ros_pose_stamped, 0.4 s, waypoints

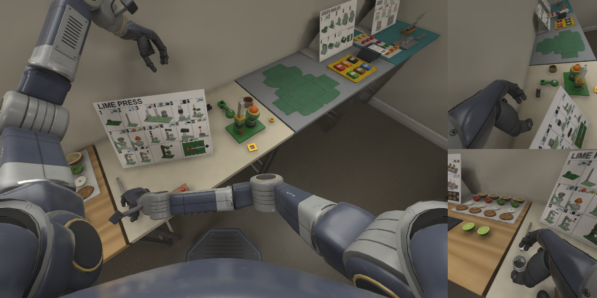R 232 350 60, -33 47 -82, 81 58 0, 53, tips 15 13 124, 24 80 125, 7 81 125, -10 41 66, -22 39 60. L 662 231 366, -15 -19 -97, -93 36 8, 42, tips 15 -19 124, 24 -75 125, 6 -75 125, -10 -41 66, -22 -39 60. Base. Head 0 58. Camera 103 2 700, 53 0 -85, 0 -100 0
right_pose: {position: {x: 0.2322, y: 0.3500, z: 0.0602}, orientation: {x: -0.435, y: -0.848, z: -0.139, w: 0.268}}
right_gripper: {position: 0.0528}
right_thumb: {thumb_x: 0.0150, thumb_y: 0.0128, thumb_z: 0.1242}
right_index: {index_x: 0.0236, index_y: 0.0804, index_z: 0.1253}
right_middle: {middle_x: 0.0066, middle_y: 0.0808, middle_z: 0.1252}
right_ring: {ring_x: -0.0098, ring_y: 0.0406, ring_z: 0.0661}
right_little: {little_x: -0.0216, little_y: 0.0392, little_z: 0.0598}
left_pose: {position: {x: 0.6621, y: 0.2310, z: 0.3660}, orientation: {x: 0.563, y: -0.817, z: 0.035, w: 0.119}}
left_gripper: {position: 0.0418}
left_thumb: {thumb_x: 0.0153, thumb_y: -0.0185, thumb_z: 0.1243}
left_index: {index_x: 0.0242, index_y: -0.0753, index_z: 0.1250}
left_middle: {middle_x: 0.0065, middle_y: -0.0754, middle_z: 0.1253}
left_ring: {ring_x: -0.0101, ring_y: -0.0405, ring_z: 0.0661}
left_little: {little_x: -0.0215, little_y: -0.0387, little_z: 0.0598}
base: {forward: 0.0000, left: 0.0000, turn_left: 0.000}
head: {pan: 0.001, tilt: 1.011}

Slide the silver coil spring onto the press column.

right_pose: {position: {x: 0.2323, y: 0.3503, z: 0.0342}, orientation: {x: -0.435, y: -0.848, z: -0.138, w: 0.269}}
right_gripper: {position: 0.0531}
right_thumb: {thumb_x: 0.0151, thumb_y: 0.0132, thumb_z: 0.1241}
right_index: {index_x: 0.0236, index_y: 0.0800, index_z: 0.1253}
right_middle: {middle_x: 0.0066, middle_y: 0.0815, middle_z: 0.1252}
right_ring: {ring_x: -0.0099, ring_y: 0.0410, ring_z: 0.0662}
right_little: {little_x: -0.0212, little_y: 0.0385, little_z: 0.0593}
left_pose: {position: {x: 0.6622, y: 0.2309, z: 0.3662}, orientation: {x: 0.563, y: -0.817, z: 0.035, w: 0.119}}
left_gripper: {position: 0.0417}
left_thumb: {thumb_x: 0.0153, thumb_y: -0.0186, thumb_z: 0.1243}
left_index: {index_x: 0.0241, index_y: -0.0746, index_z: 0.1249}
left_ring: {ring_x: -0.0101, ring_y: -0.0405, ring_z: 0.0659}
left_little: {little_x: -0.0210, little_y: -0.0387, little_z: 0.0594}
base: {forward: 0.0001, left: 0.0000, turn_left: 0.000}
